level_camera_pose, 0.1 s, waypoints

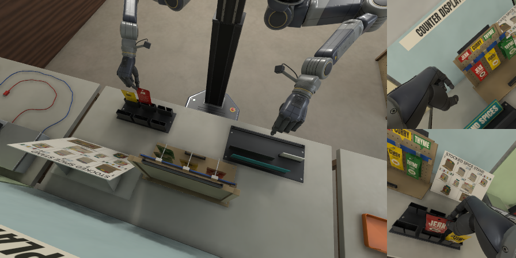R -274 689 565, 17 96 -20, -44 -11 -89, 0, tips 15 40 124, 17 52 125, 7 44 68, -9 40 60, -21 40 54. L 289 578 283, -22 91 -36, 48 42 77, 9, tips 15 -30 124, 15 -64 126, 6 -44 74, -10 -40 66, -22 -39 60. Base. Camera 874, 0 90 44, 100 0 0
R432672391517596480456489411000t500500500i500500500m500500500r500500500l500500500 L572644321478591464548542577009t500500500i500500500m500500500r500500500l500500500 B500500500

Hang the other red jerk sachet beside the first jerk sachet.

R444665379517597480456489411000t501509497i501491497m500500496r499501497l500500498 L572645321478591464547542577009t500499500m500500499
